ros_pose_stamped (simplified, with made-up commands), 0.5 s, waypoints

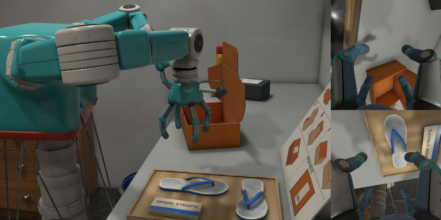R 417 -298 140, -1 0 -100, -96 -29 1, 90, tips 0 -52 123, 52 0 123, 0 52 123, -51 0 123. L 433 250 144, 55 1 -84, 57 73 38, 79, tips 0 46 123, 47 0 123, 0 -47 123, -46 0 123. Base. Camera 354 -1105 447, 2 96 -30, 100 -3 -4
right_pose: {position: {x: 0.4167, y: -0.2982, z: 0.1400}, orientation: {x: 0.804, y: -0.595, z: -0.004, w: 0.002}}
right_gripper: {position: 0.0898}
right_thumb: {thumb_x: 0.0000, thumb_y: -0.0516, thumb_z: 0.1232}
right_index: {index_x: 0.0515, index_y: 0.0000, index_z: 0.1233}
right_middle: {middle_x: 0.0000, middle_y: 0.0516, middle_z: 0.1230}
right_ring: {ring_x: -0.0511, ring_y: 0.0000, ring_z: 0.1234}
left_pose: {position: {x: 0.4334, y: 0.2499, z: 0.1439}, orientation: {x: 0.350, y: 0.892, z: 0.108, w: 0.264}}
left_gripper: {position: 0.0793}
left_thumb: {thumb_x: 0.0000, thumb_y: 0.0461, thumb_z: 0.1234}
left_index: {index_x: 0.0469, index_y: 0.0000, index_z: 0.1229}
left_middle: {middle_x: 0.0000, middle_y: -0.0466, middle_z: 0.1231}
left_ring: {ring_x: -0.0462, ring_y: 0.0000, ring_z: 0.1228}
base: {forward: 0.0000, left: 0.0000, turn_left: 0.000}

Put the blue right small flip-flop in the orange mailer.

right_pose: {position: {x: 0.4083, y: -0.3437, z: 0.1332}, orientation: {x: 0.874, y: -0.485, z: -0.004, w: 0.002}}
right_gripper: {position: 0.0903}
right_thumb: {thumb_x: 0.0000, thumb_y: -0.0518, thumb_z: 0.1232}
right_index: {index_x: 0.0513, index_y: 0.0000, index_z: 0.1231}
right_middle: {middle_x: 0.0000, middle_y: 0.0520, middle_z: 0.1230}
right_ring: {ring_x: -0.0515, ring_y: 0.0000, ring_z: 0.1234}
left_pose: {position: {x: 0.4336, y: 0.2500, z: 0.1437}, orientation: {x: 0.350, y: 0.892, z: 0.108, w: 0.264}}
left_gripper: {position: 0.0795}
left_thumb: {thumb_x: 0.0000, thumb_y: 0.0464, thumb_z: 0.1234}
left_index: {index_x: 0.0467, index_y: 0.0000, index_z: 0.1237}
left_middle: {middle_x: 0.0000, middle_y: -0.0474, middle_z: 0.1230}
left_ring: {ring_x: -0.0465, ring_y: 0.0000, ring_z: 0.1228}
